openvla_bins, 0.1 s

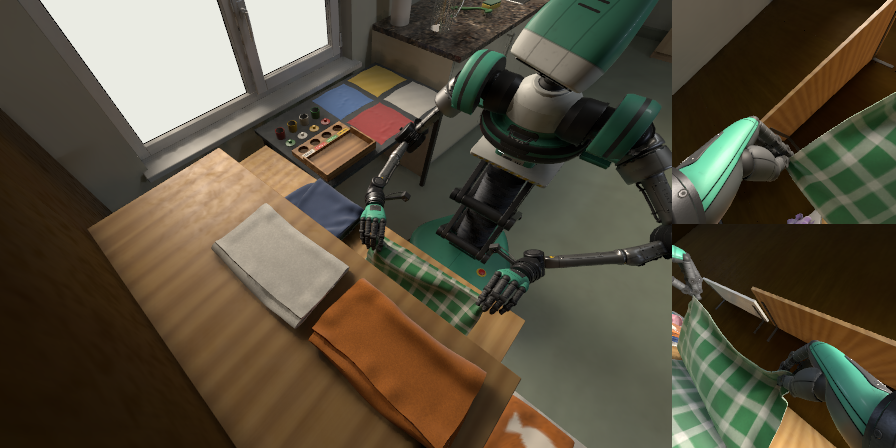R 128 69 932, -6 100 -3, -11 -3 -99, 0, tips 16 53 123, 22 63 126, 3 45 125, -13 47 121, -28 49 109. L 371 200 766, -67 74 -6, 43 45 78, 0, tips 13 -49 122, 22 -52 126, 2 -51 128, -12 -47 122, -28 -49 109. Base. Camera 949, -6 -58 -81

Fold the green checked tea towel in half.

128 128 128 128 128 128 0 128 128 128 128 128 128 128 128 128 128 128 128 128 128 128 128 127 127 128 128 128 0 128 128 128 128 128 128 128 128 128 128 128 128 128 128 128 128 128 128
